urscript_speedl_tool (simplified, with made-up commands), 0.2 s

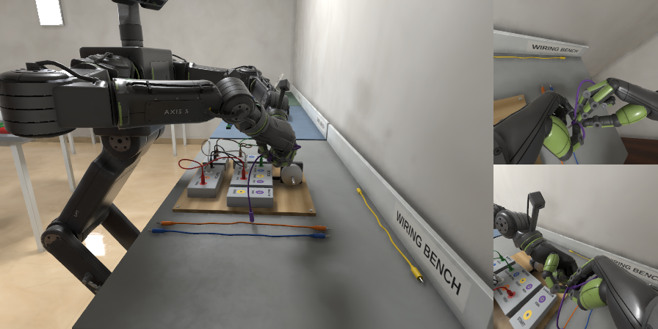R 57 215 695, -9 81 57, 97 -6 23, 1, tips 15 39 124, 25 54 126, 6 56 125, -9 40 60, -21 40 54. L 51 239 704, -59 40 -70, -79 -47 41, 0, tips 18 -36 106, 18 -57 108, 6 -45 62, -10 -43 56, -22 -42 51. Base. Camera 407, 0 33 94, 100 0 0

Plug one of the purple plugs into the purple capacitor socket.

right: speedl(in_tool([0.000, 0.000, 0.000, 0.00, 0.00, 0.00]), a=5)
right: rq_move(255)
right: set_thumb([0.000, 0.000, 0.000])
right: set_index([0.000, 0.000, 0.000])
right: set_middle([0.000, 0.000, 0.000])
right: set_ring([0.000, 0.002, -0.006])
right: set_little([0.000, 0.003, -0.005])
left: speedl(in_tool([0.000, 0.000, 0.000, 0.00, 0.00, 0.00]), a=5)
left: rq_move(250)
left: set_thumb([-0.003, 0.065, 0.022])
left: set_index([-0.014, -0.073, 0.024])
left: set_middle([0.000, 0.003, 0.034])
left: set_ring([0.001, 0.009, 0.029])
left: set_little([0.003, 0.013, 0.025])
set_base([0.000, 0.000, 0.00])
